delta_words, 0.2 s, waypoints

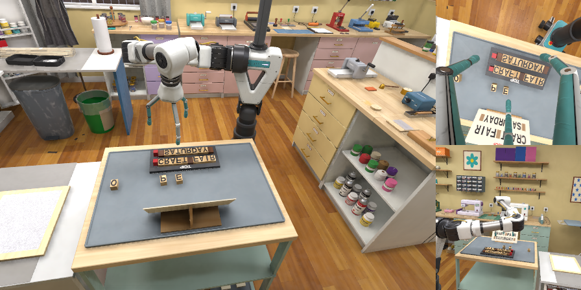R -149 531 752, -9 98 17, 99 10 -7, 154, tips 0 -80 200, 75 43 200, -72 42 200. Base. Camera 721, 4 63 78, 100 -6 0

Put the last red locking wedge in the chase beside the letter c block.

R right 7 up 8 away 4 tipaway 1 cw 1 open 21t500485500i508505499m489506499 B500500500
